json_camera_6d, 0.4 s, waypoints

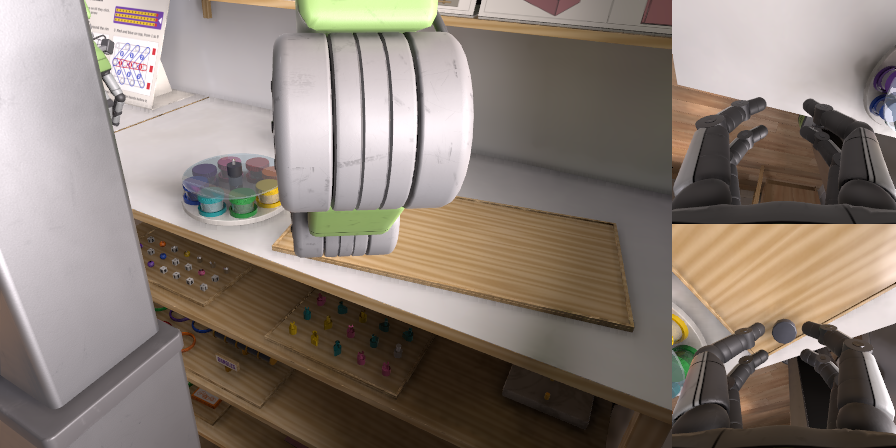R -20 -14 817, -1 85 52, 61 41 -67, 41, tips 18 -28 147, 18 28 147, -18 28 147, -18 -28 147. L -465 -200 988, -1 86 51, 96 16 -25, 40, tips 18 28 147, 18 -28 147, -18 -28 146, -18 28 147. Base. Camera 1277, 1 -86 -52
{"right": {"position": [-0.020, -0.014, 0.817], "rotation": [0.791, -0.312, 0.526, 0.612, 0.414, -0.674], "gripper": 0.041, "thumb": [0.018, -0.028, 0.147], "index": [0.018, 0.028, 0.147], "middle": [-0.018, 0.028, 0.147], "ring": [-0.018, -0.028, 0.147]}, "left": {"position": [-0.465, -0.200, 0.988], "rotation": [0.292, -0.489, 0.822, 0.956, 0.159, -0.246], "gripper": 0.040, "thumb": [0.018, 0.028, 0.147], "index": [0.018, -0.028, 0.147], "middle": [-0.018, -0.028, 0.146], "ring": [-0.018, 0.028, 0.147]}, "base": [0.000, 0.000, 0.000]}

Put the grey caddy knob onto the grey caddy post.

{"right": {"position": [-0.020, -0.005, 0.822], "rotation": [0.792, -0.313, 0.523, 0.610, 0.414, -0.676], "gripper": 0.040, "thumb": [0.018, -0.029, 0.147], "index": [0.018, 0.028, 0.146], "middle": [-0.018, 0.028, 0.147], "ring": [-0.018, -0.028, 0.147]}, "left": {"position": [-0.465, -0.201, 0.988], "rotation": [0.305, -0.484, 0.820, 0.952, 0.162, -0.258], "gripper": 0.041, "thumb": [0.018, 0.029, 0.147], "index": [0.018, -0.028, 0.146], "middle": [-0.018, -0.028, 0.146], "ring": [-0.018, 0.029, 0.147]}, "base": [0.000, 0.000, 0.000]}
